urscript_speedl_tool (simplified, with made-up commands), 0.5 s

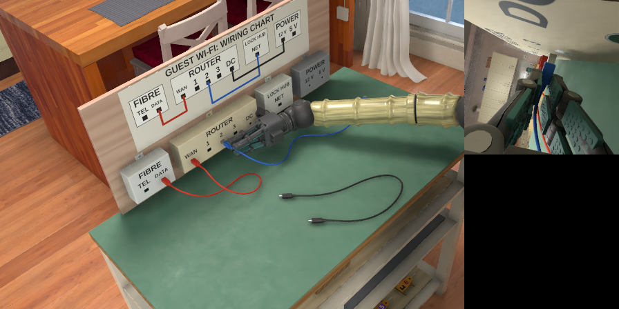R -107 895 1089, -86 0 -51, 0 100 0, 12. Camera 970, -9 64 76, 99 13 0

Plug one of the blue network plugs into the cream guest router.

speedl(in_tool([0.025, 0.001, 0.002, 0.00, 0.00, 0.00]), a=5)
rq_move(255)
